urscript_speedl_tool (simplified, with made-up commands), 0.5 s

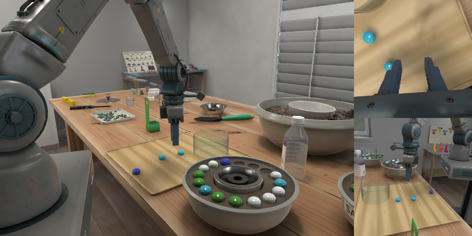R -14 300 814, 0 100 0, 12 0 -99, 34. Camera 398, -1 27 96, 100 2 0

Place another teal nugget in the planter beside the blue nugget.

speedl(in_tool([-0.070, -0.103, 0.107, -0.01, 0.00, 0.07]), a=5)
rq_move(177)
